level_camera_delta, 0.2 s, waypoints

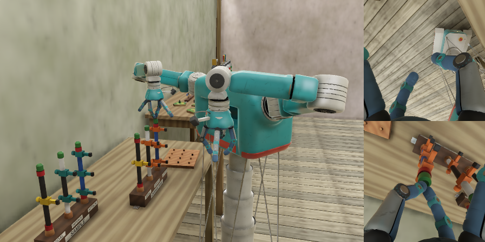R -132 400 1486, 0 100 0, -59 0 -81, 0, tips 0 -5 124, 96 0 108, 0 6 124, -96 0 108. L 100 362 926, 0 100 0, -98 0 19, 30, tips 0 22 123, 96 0 109, 0 -22 123, -96 0 108. Base. Camera 728, -1 28 96, 100 2 0

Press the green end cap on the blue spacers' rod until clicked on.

R500505500500500500501t500518488i495500504m500474481r505500504 L500500500500500500501t500500500i500500500m500500500r500500500 B500500500
